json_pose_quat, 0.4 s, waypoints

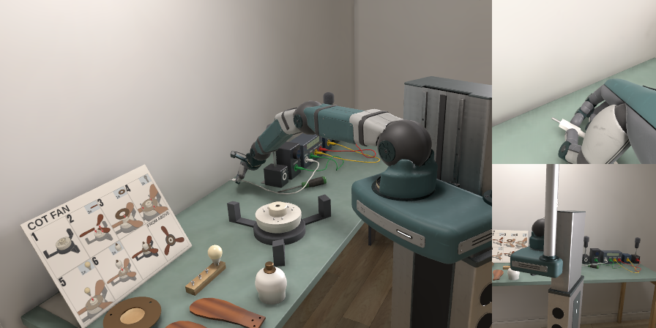R 144 -804 34, 43 -25 -87, -50 -87 0, 0, tips 18 35 105, 19 56 107, 7 44 65. Base. Camera 760 699 746, -38 -85 -37, -89 44 -10
{"arm": {"position": [0.144, -0.804, 0.034], "rotation": [0.068, 0.933, -0.250, 0.251], "gripper": 0.000, "thumb": [0.018, 0.035, 0.105], "index": [0.019, 0.056, 0.107], "middle": [0.007, 0.044, 0.065]}, "base": [0.000, 0.000, 0.000]}

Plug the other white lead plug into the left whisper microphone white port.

{"arm": {"position": [0.144, -0.804, 0.043], "rotation": [0.068, 0.933, -0.251, 0.250], "thumb": [0.019, 0.038, 0.103], "index": [0.020, 0.050, 0.104], "middle": [0.007, 0.045, 0.063]}, "base": [0.000, 0.000, 0.001]}
